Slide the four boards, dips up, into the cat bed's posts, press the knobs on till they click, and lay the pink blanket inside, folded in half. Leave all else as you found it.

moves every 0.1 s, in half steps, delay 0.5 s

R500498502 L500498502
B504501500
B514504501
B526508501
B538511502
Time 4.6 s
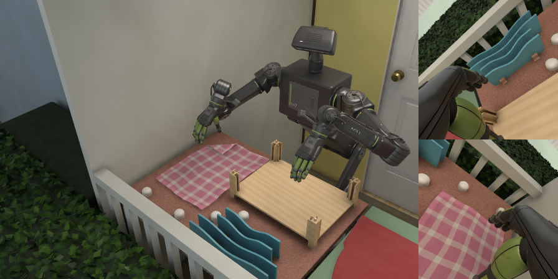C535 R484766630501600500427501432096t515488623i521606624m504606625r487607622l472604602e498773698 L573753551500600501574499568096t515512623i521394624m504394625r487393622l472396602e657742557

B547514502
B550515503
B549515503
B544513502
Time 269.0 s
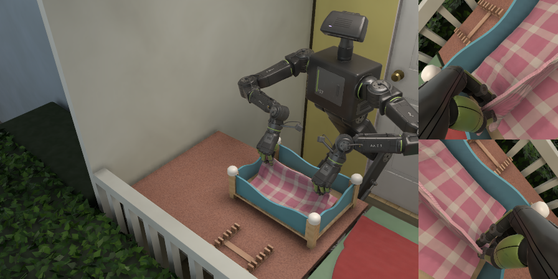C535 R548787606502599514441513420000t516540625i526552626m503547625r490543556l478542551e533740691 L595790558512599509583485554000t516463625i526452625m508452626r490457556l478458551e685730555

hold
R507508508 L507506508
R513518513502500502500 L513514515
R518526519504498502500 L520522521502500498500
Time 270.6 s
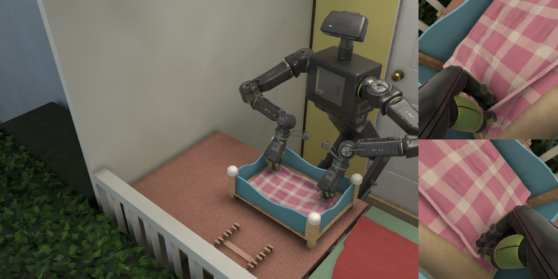C535 R556802613501598519442516420000t516540625i526552626m503547625r490543556l478542551e534747693 L603803566515598510582482554000t516463625i526452625m508452626r490457556l478458551e689732556

R511494513t501513494i497494497m503500497r500499502l500499501 L511494513t500487495i497502499m498502497r500501502l500501501
R518490521t500494498i500512501m503514500r500498506l501498505 L518490521t499505498i499488501m499486499r500501503l501502505
R516490519t499480499i500520500m502525500r500498505 L515490517t499517500i500476501m500477500r500502508l500501506
R509490511t499477500i499522499m502525501r500499507 L509490509t499520500i500476499m499474500r500501505l501502507
R502484504t499483500i498515498m501516500r500499505l500500502 L502484504i499482499m499483500
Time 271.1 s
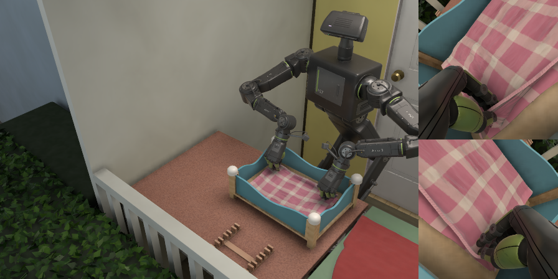C535 R556803613501598519442516421000t516540625i526552626m503547625r490543556l478542551e534748693 L603803566515598511582482554000t516463625i526452625m508452626r490457556l478458551e689732556

R498476502t500494500i498506499m501506500r500499503 L500474502t500506500i498493499m499493500r500500502
R498464500r500500502l500500502e494476496 L498462500t500501500m500499500l500500501
R498456500e494472494 L498454500r500500502
R496446496498500496500l500500502e494472496 L496446498r500500502
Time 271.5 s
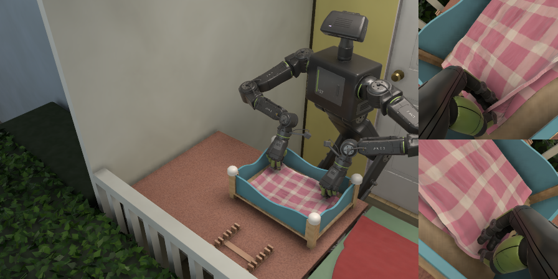C535 R559802616501598519442516420022t515529624i526566627m506566625r490541561l479540555e534748694 L606802569515598510582482554022t516472624i525436626m507435625r490459561l478460556e691731557

R494442494496502494500 L494440496
R492448495496502496500 L496446496r500501501
R494458496498500496500l501499501 L498458496
R496474498 L498474498
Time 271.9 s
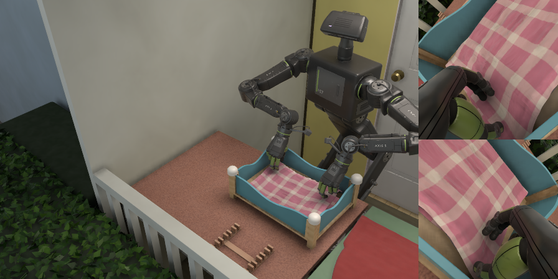C535 R559796616501598519442516420043t515518624i524575625m507576625r490540566l478540558e533743693 L606796569515598510582482554043t515482624i524425625m506424625r490459564l479461559e692729557

hold
hold
hold
R502498504
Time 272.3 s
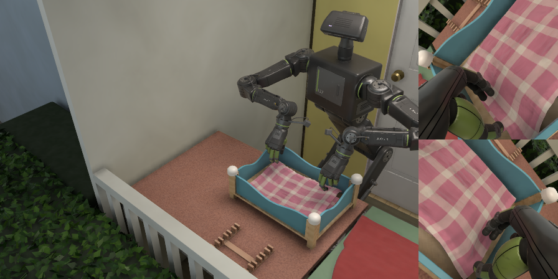C535 R558785615505598517442516420042t515518624i523575625m507576625r490540566l478540559e532739694 L605785568515598510582482554043t515482624i524425625m506424625r490460566l478461559e693727557

L500500502
L491508493500498502500
L482518481500494502500
L470528470500490500500
L461536463500490500500
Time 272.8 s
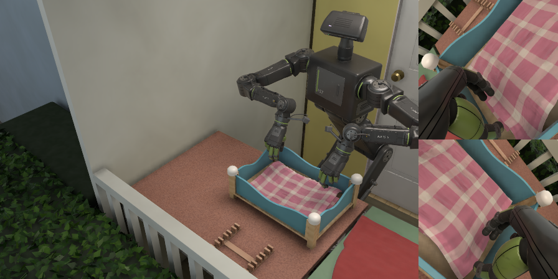C535 R558783614506598517442517420042t515518624i523575625m507576625r490540566l479539560e532738694 L605783567515598510582482554043t515482624i524425625m506424625r490460566l478461559e693727557

L461542461500490500500
L467542464498490500500
L478542478
L485538487
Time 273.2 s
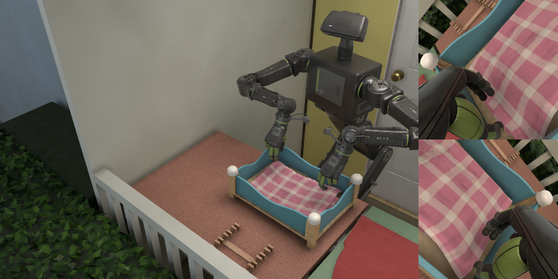C535 R558783614506598517442517420042t515518624i523575625m507576625r490540566l479539560e532738694 L602786564514598511581482556043t515482624i524425625m506424625r490460566l478461559e689728556

L494532494e486508499
L496522498e490502499
L498516500
L498516500
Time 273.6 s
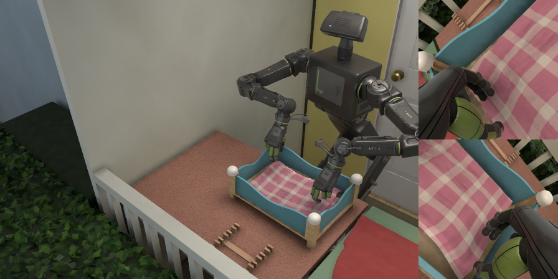C535 R558783614506598517442517420042t515518624i523575625m507576625r490540566l479539560e532738694 L594796556514598512576481562042t515482624i524425625m506424625r490460566l478461559e682732554

R500498502 L500508502
hold
hold
hold
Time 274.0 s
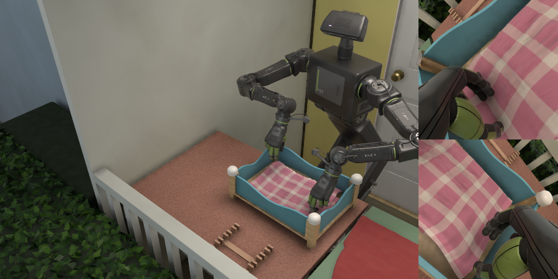C535 R558783614506598517442517420042t515518624i523575625m507576625r490540566l479539560e532738694 L593802554514598512576482562042t515482624i524425625m506424625r490460566l478461559e680734554

L496500498m500499501
L492500495i500499501
L489498491500498500500
L487498491i501498501
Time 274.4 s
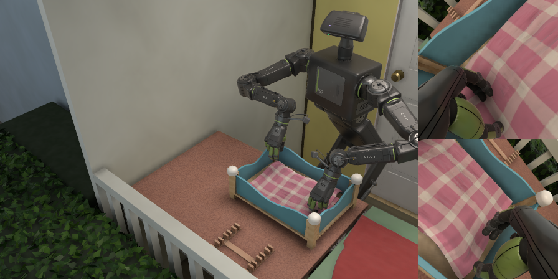C535 R558783614506598517442517420042t515518624i523575625m507576625r490540566l479539560e532738694 L592804554513598512576482562042t515482624i523425625m506425625r490460566l478461559e679734554

L487500491m500497501
L489500491i501497500
hold
Li500496500
Lm500497501
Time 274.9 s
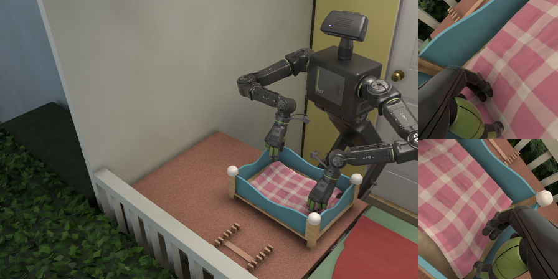C535 R558783614506598517442517420042t515518624i523575625m507576625r490540566l479539560e532738694 L591804553513598512576482563041t515482624i523426626m506426625r490460566l478461559e678735553

hold
Li500496501m500497501
L504500506m500496501
L511500511
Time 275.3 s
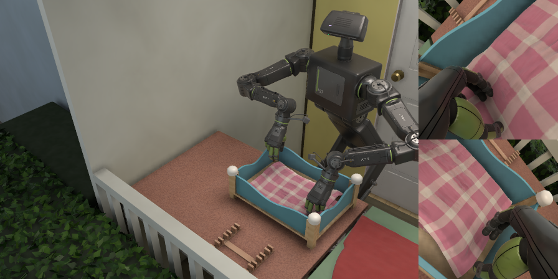C535 R558783614506598517442517420042t515518624i523575625m507576625r490540566l479539560e532738694 L589804551513598512576482563041t515482624i524426625m506426625r490460566l478461559e676735553

L513500515i501498500
L515500517
L517500517i501501499m501501500
L515500515i500501499
L509500511i500502499m500502499
Lm500502499
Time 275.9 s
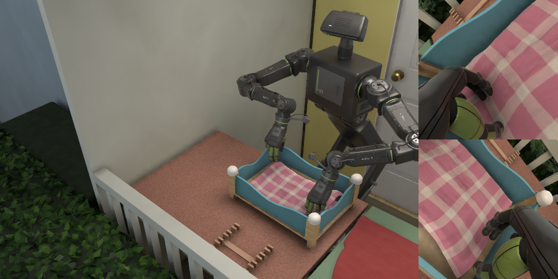C535 R558783614506598517442517420042t515518624i523575625m507576625r490540566l479539560e532738694 L590804552513598512576483563045t515482624i524422626m506422626r490460566l478461559e678735554

L502500504i500502500
Lm500502500
Rt500494500i500506500m500506500 L502496502t500507500i499494501m499494501
R500490502498502500500t500489500i500511500m500510500 L502482502t500511500i499488500m499488500
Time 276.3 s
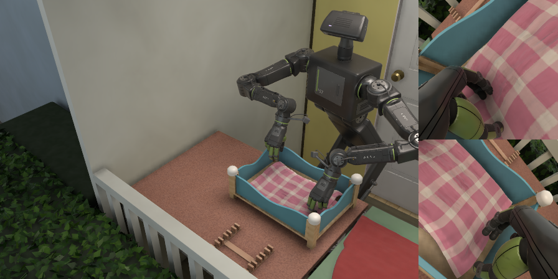C535 R558783614506598517442517420042t515518624i523575625m507576625r490540566l479539560e532738694 L593804554513598512576483563045t515482624i524422625m507422626r490460566l478461559e680734554

R500480502 L500466502i499487500m499486500
R498468502496502500500 L500452502
R498458502494502500500 L502444504i500499500m500499500
R498448502494502500500 L505438508500502502500i500502500m500503500
R498440502494502500500 L509434509498502502500i501503500
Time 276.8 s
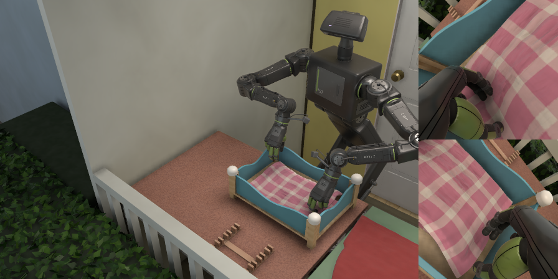C535 R558783614506598517442517420048t515515624i523578625m507579625r490540566l479539560e532738694 L593804555513598512576482563049t515485625i524421625m506422625r490460566l478461559e680734554

R496436502492504501500 L515420511496504502500
R494438502492504501500e494466504 L519410515496506504500i500501500
R494436504494502500500 L523404516496506506500
R494434506494502502500 L525402516496506506500
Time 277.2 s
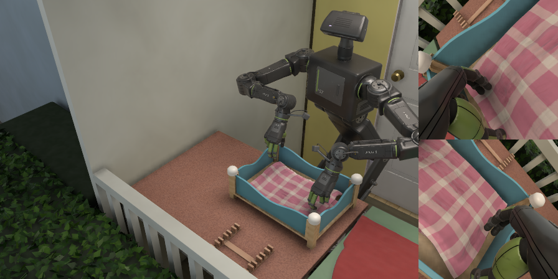C535 R557776614506599513440514421063t515508624i524586625m507586625r490540566l479539560e531735694 L593794555513598512576482563067t515493624i523411625m506411625r490460566l478461559e682731554

R494438506494500504500 L527402518496506504500
R494440506494500504500 L530402520496504504500
R495446508496500504500 L534410521496502506500
R497452508496500502500 L534416521496500506500
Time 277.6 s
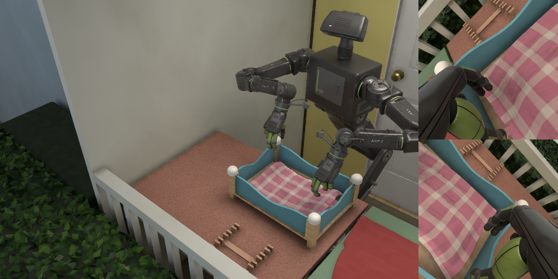C535 R556763614506600508439510422064t515507624i524586625m507586625r490540566l479539560e530728695 L596776557510599509579486560065t515493624i524414625m506414625r490460566l478461559e688726555

R496464506 L529432518496500504500
R496476504498500502500 L519452513498500504500
R498488502 L509476507
L502492504500500500500
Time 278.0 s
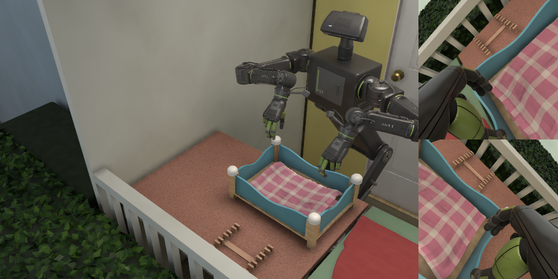C535 R555749615503600504438505422064t515507624i524586625m507586625r490540566l479539560e529722695 L602756560507600505581491558064t515493624i523414625m506414625r490460566l478461559e694722557

hold
hold
hold
hold
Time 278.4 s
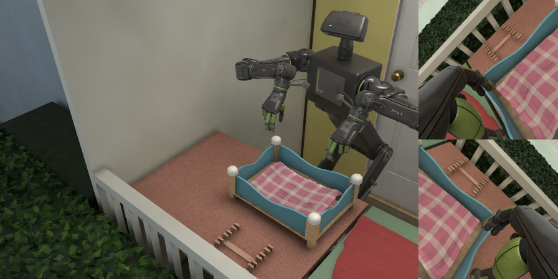C535 R555743615502600502438503422064t515507624i524586625m507586625r490540566l479539560e529719696 L608744563502600503581496558064t515493624i523414625m506414625r490460566l478461559e697721558

R502498504
hold
hold
hold
